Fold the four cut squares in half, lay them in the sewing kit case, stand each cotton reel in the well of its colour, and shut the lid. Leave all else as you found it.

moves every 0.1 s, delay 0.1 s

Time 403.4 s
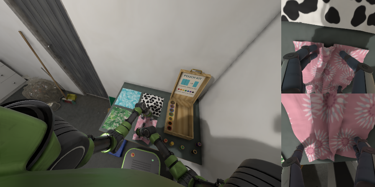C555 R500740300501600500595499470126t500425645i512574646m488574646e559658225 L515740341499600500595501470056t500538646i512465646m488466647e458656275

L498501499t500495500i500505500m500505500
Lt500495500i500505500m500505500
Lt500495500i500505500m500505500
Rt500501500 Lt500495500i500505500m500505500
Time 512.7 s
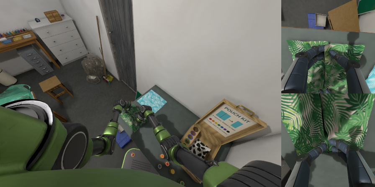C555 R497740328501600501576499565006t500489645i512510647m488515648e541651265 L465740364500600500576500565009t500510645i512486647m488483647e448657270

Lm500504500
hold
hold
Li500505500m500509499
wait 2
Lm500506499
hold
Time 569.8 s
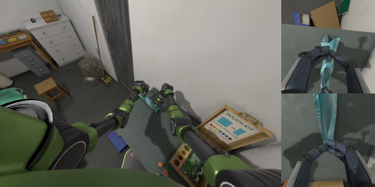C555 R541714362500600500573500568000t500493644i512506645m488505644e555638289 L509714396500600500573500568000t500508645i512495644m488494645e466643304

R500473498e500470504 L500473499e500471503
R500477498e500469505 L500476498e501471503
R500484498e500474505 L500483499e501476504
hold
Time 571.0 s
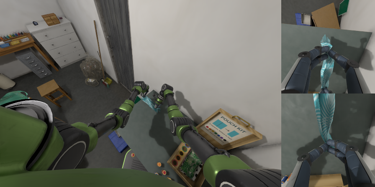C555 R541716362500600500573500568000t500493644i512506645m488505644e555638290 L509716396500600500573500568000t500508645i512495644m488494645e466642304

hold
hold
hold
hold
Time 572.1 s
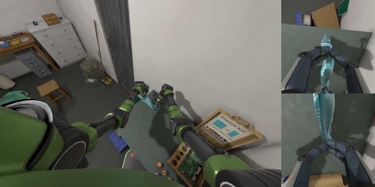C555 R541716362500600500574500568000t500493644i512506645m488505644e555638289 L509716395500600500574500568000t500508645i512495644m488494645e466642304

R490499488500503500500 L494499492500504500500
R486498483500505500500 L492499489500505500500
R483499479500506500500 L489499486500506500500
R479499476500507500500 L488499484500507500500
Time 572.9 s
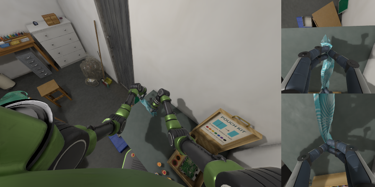C555 R531716351501600500581500559000t500493644i512506645m488505644e552647276 L503716388500600500581500558000t500508645i512495644m488494645e461647297

R475499473500508501500 L486499481500508500500
R475499473500509500500 L486499481500508500500
R475499473500509500500 L486498481500509500500
R475499473500508500500 L486499480500509500500
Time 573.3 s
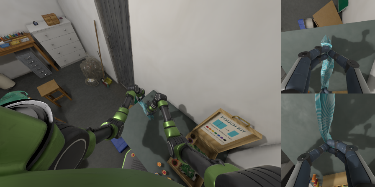C555 R522715342500600500587500550000t500493644i512506645m488505644e550652266 L498716382500600500587500550000t500508645i512495644m488494645e458651291

R475499474500508500500 L486498481500508500500
R474499474500508500500 L487499480500508500500
R474498474500508501500 L487498480500508500500
R474498474500508501500 L487498480500508500500
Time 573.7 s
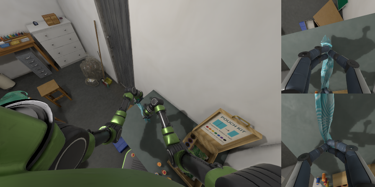C555 R515715335501600500591499542000t500493644i512505645m488505644e549654257 L494715377500600500591500542000t500508645i512495644m488494645e456653286

R474497474500509501500 L486498480499509500500
R474498474500509500500 L486497480499509500500
R474497474500509500500 L487497479500509500500
R474497474500508500500 L487497479500508500500
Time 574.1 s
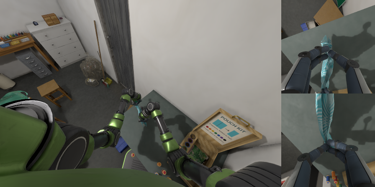C555 R505715325500600500595500532000t500493644i512505645m488505644e549656250 L489715370500600500595500532000t500508645i512495644m488494645e453655280

R475497474500508501500 L487498479500508501500
R476497476500508501500 L488497480500507500500
R478498478500507501500 L489497481500507500500
R480498481500506500500 L490497484500506500500
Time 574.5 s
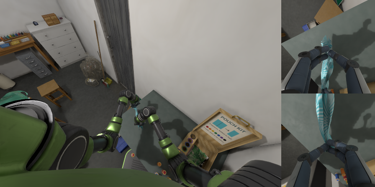C555 R496714317500600500597500523000t500493644i512505645m488505644e550657244 L485714363500600500597500523000t500508645i512495644m488494645e451656275

R484498484500505500500 L492498487499505500500
R488498489 L495498491
R493499492500502501500 L497499494
L498499496500501500500
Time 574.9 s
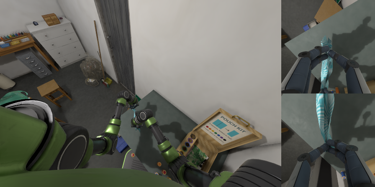C555 R491713313500600500598500518000t500493644i512505645m488505644e550658241 L482714360501600500598500518000t500508645i512495644m488494645e450657271

R499500497
L500499498
hold
hold
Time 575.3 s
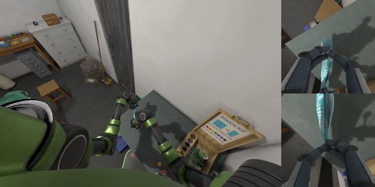C555 R490714312499600500599501517000t500493644i512505645m488505644e551658240 L482714359501600500599500517000t500508645i512495644m488494645e450657271

hold
B500500496
B499500487
B499500477
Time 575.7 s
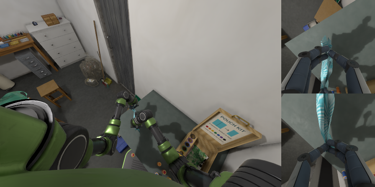C555 R490714312499600500599501517000t500493644i512505645m488505644e551658240 L482714359501600500599500517000t500508645i512495644m488494645e450657270

B498500468
B497500459
B497500450
B497500443
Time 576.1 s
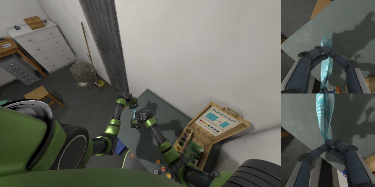C555 R490714312499600500599501517000t500493644i512505645m488505644e550658241 L482714359501600500599500517000t500508645i512495644m488494645e449657270

B496500436
B495500430
B496500425
B496500422
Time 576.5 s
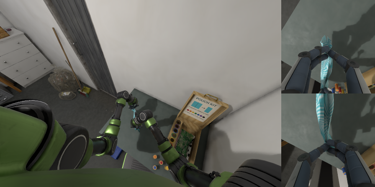C555 R490714312499600500599501517000t500493644i512505645m488505644e550658241 L482714359501600500599500517000t500508645i512495644m488494645e449657269

B495500420
B495500419
B495500419
B495500420
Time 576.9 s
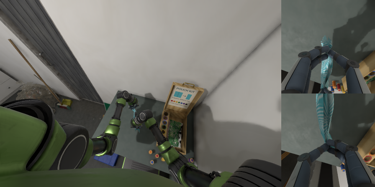C555 R490714312499600500599501517000t500493644i512505645m488505644e550658242 L482714359500600500599500517000t500508645i512495644m488494645e449657269

R500499499 B495500422
B496500426
B496500431
B496500437
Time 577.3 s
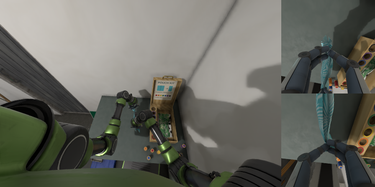C555 R490713312499600500599501517000t500493644i512505645m488505644e550658242 L482713359500600500599500517000t500508644i512495644m488494645e449657270

B496500444
B497500452
B498500460
B498500469
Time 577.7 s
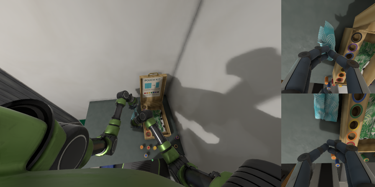C555 R490713312499600500599501517000t500493644i512505644m488505644e550658241 L482713359500600500599500517000t500508644i512495644m488494645e449657270

B499500479
B499500489
hold
hold
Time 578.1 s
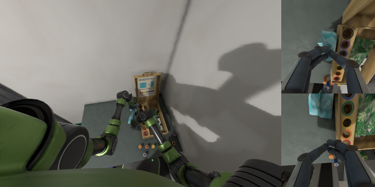C555 R490713312499600500599501517000t500493644i512505644m488505644e550658240 L482714359500600500599500517000t500508644i512495644m488494645e450657271

hold
hold
hold
hold
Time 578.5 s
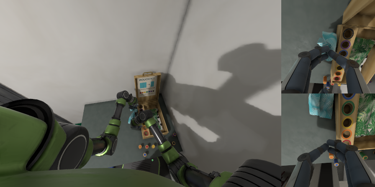C555 R490713312499600500599501517000t500493644i512505644m488505644e551658240 L482714359501600500599500517000t500508644i512495644m488494645e450657271

hold
hold
hold
hold
